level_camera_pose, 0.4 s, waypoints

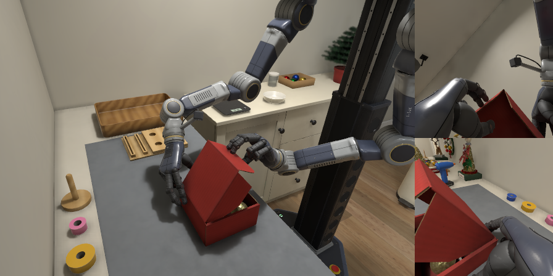R -34 491 547, 49 84 -24, -41 -3 -91, 96, tips 15 -12 123, 25 103 125, 6 106 125, -10 40 66, -22 39 59. L 79 382 553, -83 8 -55, 7 100 4, 34, tips 15 -22 124, 24 -73 124, 7 -70 125, -10 -41 61, -21 -39 55. Base. Camera 545, 1 51 86, 100 -3 0
R492623387549584476459497409096t500500500i500500500m500500500r500500500l500500500 L520596388417508445507600504034t500500500i500500500m500500500r500500500l500500500 B500500500

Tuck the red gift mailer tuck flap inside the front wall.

R492623387549584476459498409096i498501500 L527592393417510445509599505033t500499500i500502501m500499501r500500503l500500502
